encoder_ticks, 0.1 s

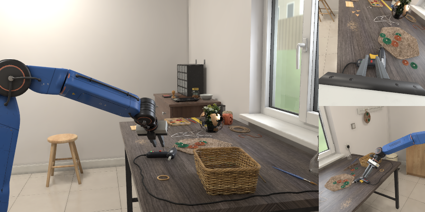R joints -15 8 106 53 45 94, 919 263 68, 31 67 -68, 93 -37 5, 26. Camera 683 -1132 462, 17 97 -15, 98 -18 -2
1877,2134,3257,2648,2564,3114,26

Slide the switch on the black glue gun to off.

1879,2137,3260,2659,2565,3095,26
